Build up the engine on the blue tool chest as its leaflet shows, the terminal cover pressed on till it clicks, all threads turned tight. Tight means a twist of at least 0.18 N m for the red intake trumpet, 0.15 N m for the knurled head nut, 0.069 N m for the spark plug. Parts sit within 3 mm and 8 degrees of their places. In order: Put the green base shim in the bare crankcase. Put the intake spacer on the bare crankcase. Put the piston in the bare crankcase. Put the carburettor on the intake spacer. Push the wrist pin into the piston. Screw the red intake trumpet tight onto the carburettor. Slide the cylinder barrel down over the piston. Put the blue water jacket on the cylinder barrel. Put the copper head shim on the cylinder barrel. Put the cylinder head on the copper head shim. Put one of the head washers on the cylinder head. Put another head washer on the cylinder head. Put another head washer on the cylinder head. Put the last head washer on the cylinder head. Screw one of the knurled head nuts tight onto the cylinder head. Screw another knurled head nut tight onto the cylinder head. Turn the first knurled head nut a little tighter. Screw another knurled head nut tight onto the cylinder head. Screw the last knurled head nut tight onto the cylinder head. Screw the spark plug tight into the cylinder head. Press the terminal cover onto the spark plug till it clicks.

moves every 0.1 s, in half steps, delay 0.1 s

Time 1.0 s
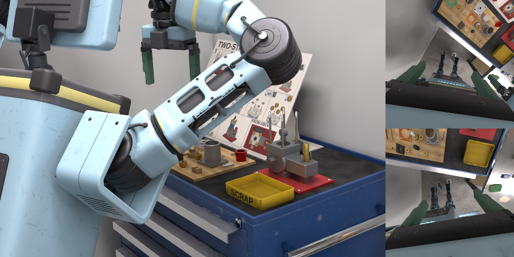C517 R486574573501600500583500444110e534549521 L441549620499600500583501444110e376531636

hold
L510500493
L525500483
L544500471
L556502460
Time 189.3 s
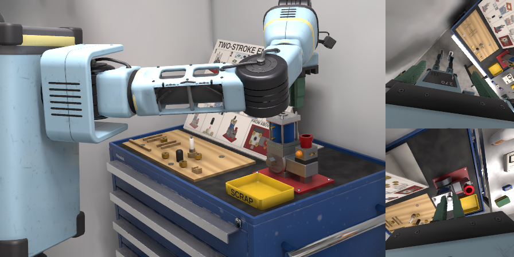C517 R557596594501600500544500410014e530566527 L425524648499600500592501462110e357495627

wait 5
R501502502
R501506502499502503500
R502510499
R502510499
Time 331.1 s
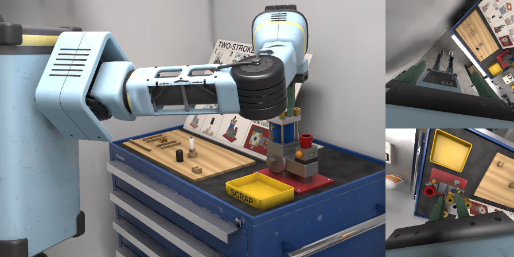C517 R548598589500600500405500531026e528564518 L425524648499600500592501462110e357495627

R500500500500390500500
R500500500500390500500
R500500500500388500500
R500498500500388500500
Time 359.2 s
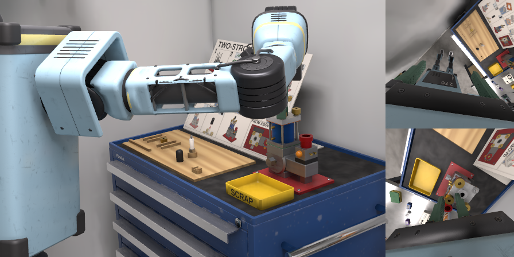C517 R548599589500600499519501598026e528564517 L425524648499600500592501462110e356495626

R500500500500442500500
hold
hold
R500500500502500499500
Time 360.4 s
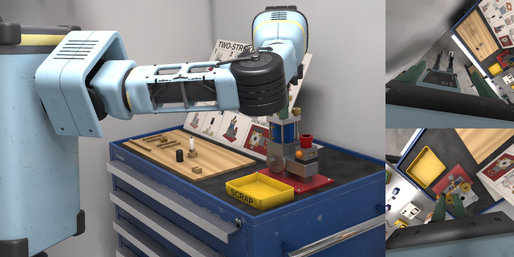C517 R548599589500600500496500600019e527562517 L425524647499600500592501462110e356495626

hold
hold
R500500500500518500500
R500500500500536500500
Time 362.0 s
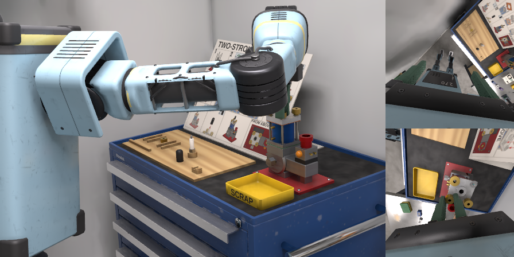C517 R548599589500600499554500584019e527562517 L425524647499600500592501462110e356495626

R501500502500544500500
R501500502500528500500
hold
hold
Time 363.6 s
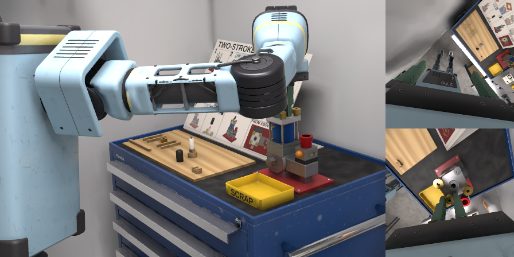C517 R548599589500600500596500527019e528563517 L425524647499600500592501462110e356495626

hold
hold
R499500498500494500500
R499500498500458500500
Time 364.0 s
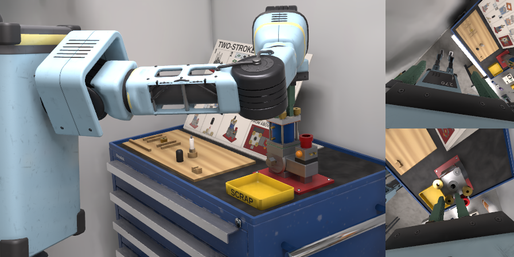C517 R548599589500600500596500527026e528564518 L425524648499600500592501462110e356495626

R500500500500420500500
R500502500500402500500
R502502499500398500500
R502500499500400500500
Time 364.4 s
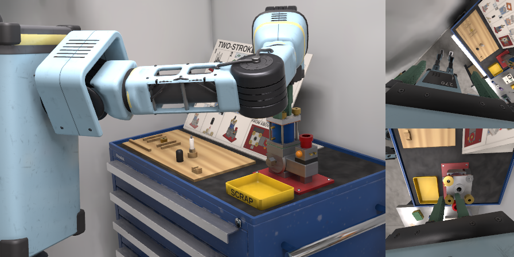C517 R548599589500600499565500576026e528563517 L426524648499600500592501462110e356495626

R500500500500400500500
R500500500500398500500
R500500500500398500500
R500500500501398502500
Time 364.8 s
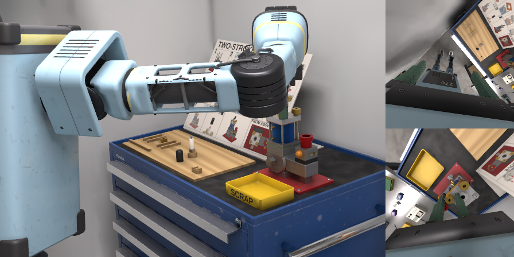C517 R548599589500600499494501600026e528563517 L425524648499600500592501462110e356495626

R500498500501398502500
R500500500500400500500
R500500500502406499500
R500500500500442500500
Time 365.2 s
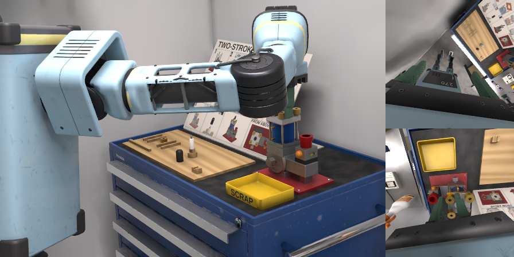C517 R548599589500600499427501569026e528563517 L426524648499600500592501462110e356495626

R500498500500478500500
hold
R501500502
hold
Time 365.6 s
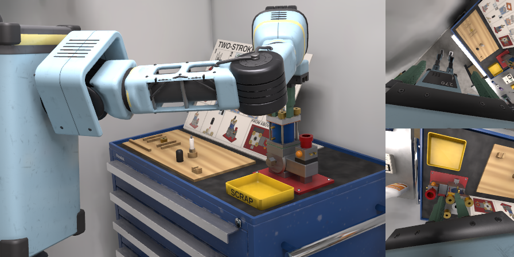C517 R548599589500600499416501554026e527562517 L426524648499600500592501462110e356495626

R500500500500502500483
hold
hold
hold
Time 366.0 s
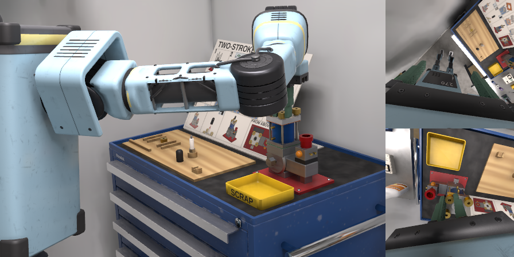C517 R548599589500600500417500555019e528563517 L425524648499600500592501462110e356495626

R500500500500506500500
R500500500500518500500
R500500500500526500500
R500500500500528500500
R500500500500522500500
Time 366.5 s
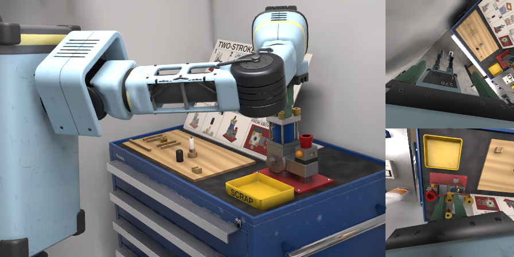C517 R548599589500600500423500564019e528563517 L425524647499600500592501462110e356495626

hold
hold
hold
R500500500500518500500
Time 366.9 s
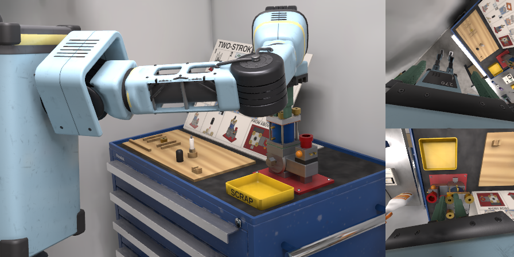C517 R548599589500600500429500571019e528563517 L425524648499600500592501462110e356495626

R500500500500536500500
R500500500500542500500
R500500500500542500500
R500500500500542500500
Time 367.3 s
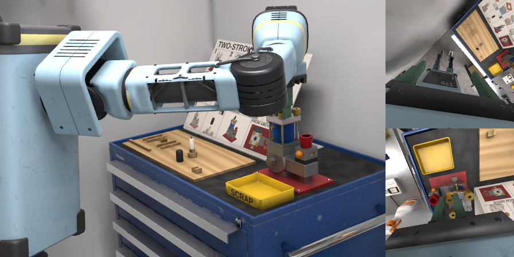C517 R548599589500600500446500584019e527562517 L425524648499600500592501462110e356495626

R500500500500540500500
R500500500500526500500
hold
hold
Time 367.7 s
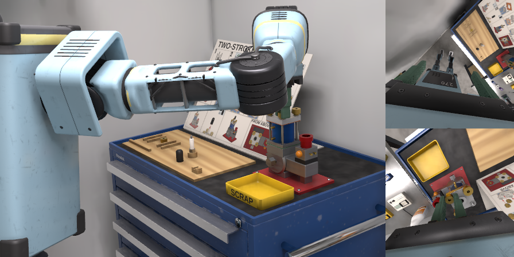C517 R548599589500600500469500595019e527562517 L425524647499600500592501462110e356495626

R500500500500502500510
R500500500500502500508
hold
hold
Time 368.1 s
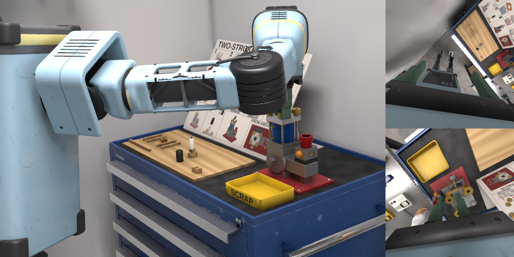C517 R548599589500600500470500595027e527562517 L425524648499600500592501462110e356495626

hold
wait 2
Re500480496
Re494458492
Re491442496
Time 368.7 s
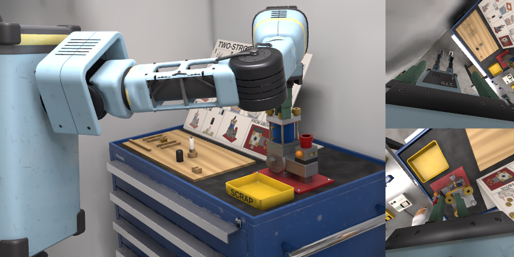C517 R548599589500600500470500595027e527560516 L426524648499600500592501462110e356495626

Re489442496
Re488444499
Re490460498
hold
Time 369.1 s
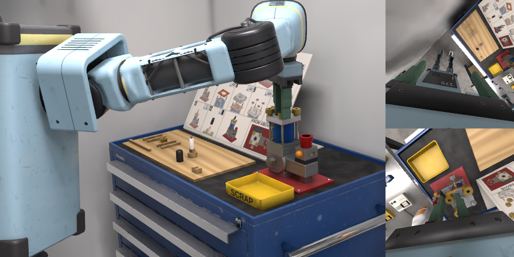C517 R548599589500600500470501595027e525548516 L425524648499600500592501462110e356495626

hold
hold
hold
Re503516496
Re510540502
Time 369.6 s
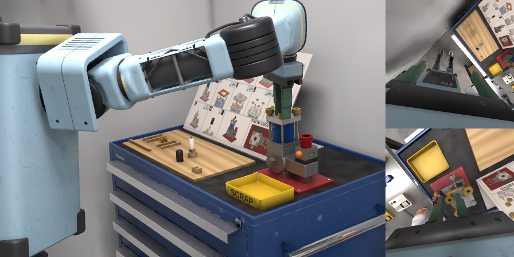C517 R548599589500600500470500595027e524546516 L426524648499600500592501462110e356495626

R500500500e513558503
Re512560505
Re510556506
Re507542510
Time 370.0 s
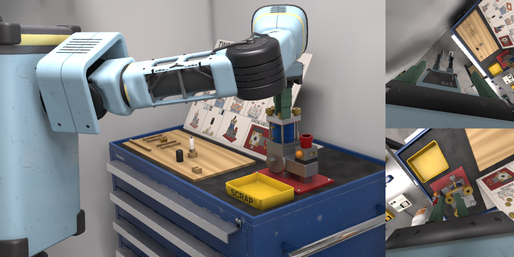C517 R548599589500600500470500595027e527556516 L426524648499600500592501462110e356495626

hold
Re503516505
Re503514505
Re502508504
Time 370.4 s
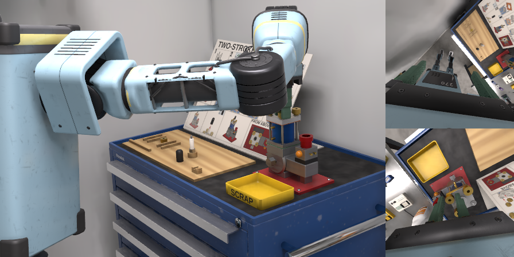C517 R548599589500600500470500595027e527563517 L425524648499600500592501462110e356495626

Re502504504
R498500501e502500504
Re502502504
Re501500502
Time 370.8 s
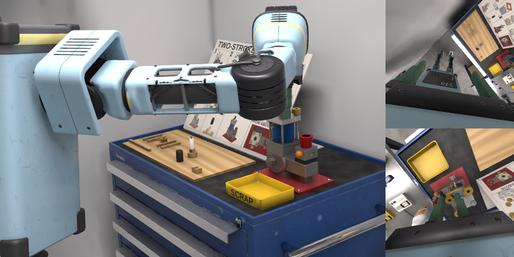C517 R548599589500600500470500595027e528564517 L426524648499600500592501462110e356494626

Re501498502
hold
hold
hold
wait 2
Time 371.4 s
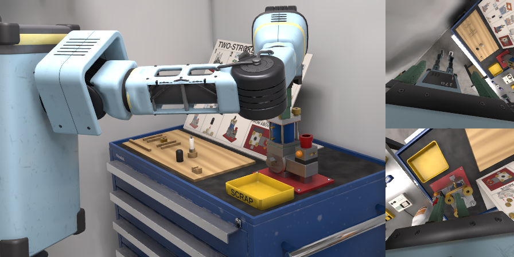C517 R548599589500600500470500595027e528564517 L425524648499600500592501462110e356494626

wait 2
R501500502e502508504
Re502508504
Re501502502
R500498500e499500498
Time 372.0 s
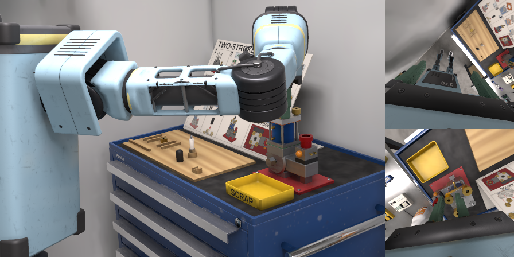C517 R548599589500600500470500595027e528565518 L426524648499600500592501462110e356495626

Re500502500
R498500501499498498500e500500500
Re500498500
R501498502e500498500
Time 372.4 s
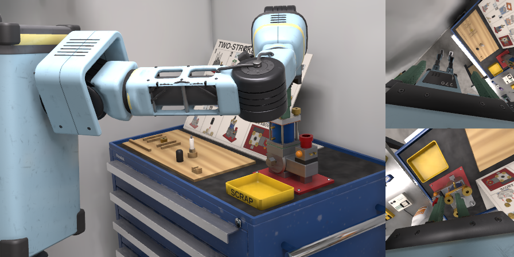C517 R548599589501600500469501595027e528565518 L425524648499600500592501462110e356495626

Re499498498
Re499500498
Re499500498
Re499510503
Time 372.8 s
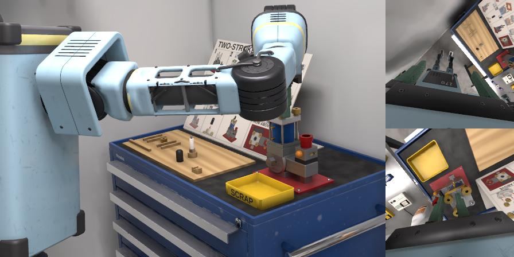C517 R548598589501600500469501595027e528565518 L425524647499600500592501462110e356495626

Re499508503
Re498502501
Re497498499
R500498500e497496499
